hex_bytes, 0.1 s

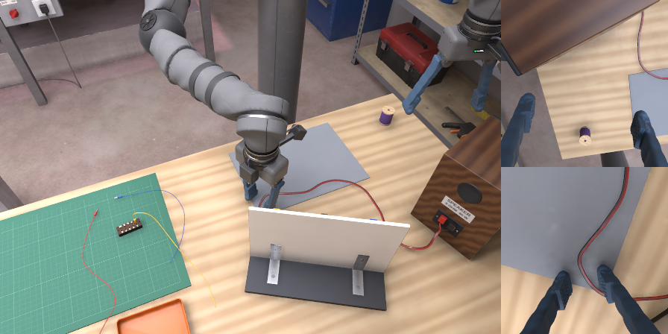R 10 691 480, -2 100 4, 74 4 -68, 34. L 376 517 584, 0 100 0, -100 0 -4, 124. Camera 710, -1 77 64, 100 2 0

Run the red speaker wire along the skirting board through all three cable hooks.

8237848057FD7FA8A0BA2801802800800800801000
